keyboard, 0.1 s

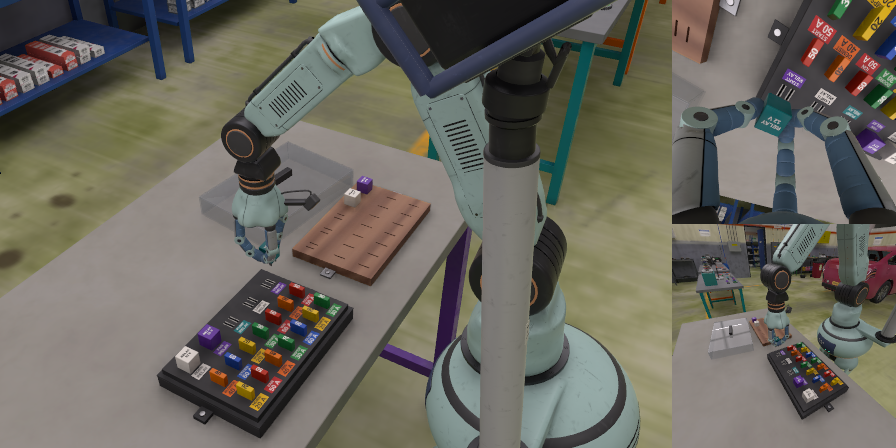R -132 792 925, 1 100 0, -51 0 -86, 13, tips 0 -30 145, 5 5 145, -5 5 145. Base. Camera 904, 0 62 79, 100 0 0

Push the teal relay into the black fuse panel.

> a12 s20 z28
